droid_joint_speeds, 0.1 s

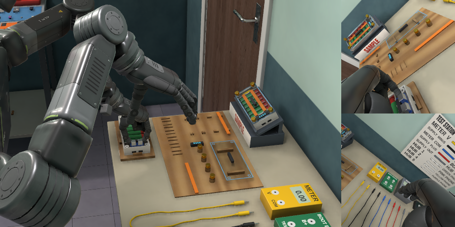R joints 126 56 -76 114 -91 98 -123, 435 -229 357, 0 0 -100, 100 0 0, 96, tips 15 -12 123, 21 106 124, 4 106 125, -13 107 122, -28 104 102. L joints 109 43 -117 132 45 -75 100, 427 143 53, 1 4 -100, -100 -1 -1, 17, tips 15 -24 124, 15 -70 126, 7 -44 65, -10 -42 58, -21 -41 53. Torso joints 219. Base. Camera 300 -1028 856, 16 84 -52, 98 -19 0

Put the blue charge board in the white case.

[0.00, 0.01, 0.00, 0.01, 0.00, 0.00, 0.00, 0.00, 0.000, 0.000, 0.000, 0.000, 0.000, 0.000, 0.000, 0.000, 0.000, 0.000, 0.000, 0.000, 0.000, 0.000, 0.000, -0.04, 0.00, -0.01, 0.01, -0.05, -0.01, 0.03, 0.98, -0.003, -0.020, -0.003, -0.001, 0.017, -0.008, 0.000, 0.000, 0.000, 0.000, 0.000, 0.000, 0.000, 0.000, 0.000, 0.000, 0.000, 0.000, 0.00]
